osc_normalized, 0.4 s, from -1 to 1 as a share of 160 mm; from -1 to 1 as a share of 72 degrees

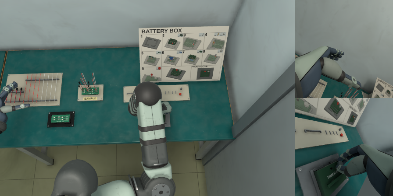R 411 -377 42, 0 0 -100, 16 -99 0, 8, tips 13 29 104, 20 49 105, 5 50 105, -8 34 53. L 526 148 388, 29 -95 -9, -95 -28 -13, 81, tips 13 10 103, 18 -89 104, 3 -89 105, -11 -90 102. Base. Camera -4 -146 1279, 38 -14 -92, -33 -94 0

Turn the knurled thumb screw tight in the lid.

[0.005, 0.010, -0.002, 0.004, -0.002, -0.541, 1.00, 0.000, 0.007, -0.001, -0.002, -0.009, -0.001, -0.005, -0.007, 0.000, 0.000, 0.000, -0.016, 0.001, 0.002, -0.001, 0.000, 0.000, 0.000, -1.00, 0.000, 0.000, 0.000, 0.000, 0.000, 0.000, 0.000, 0.000, 0.000, 0.000, 0.000, 0.000, 0.000, 0.000, 0.000]
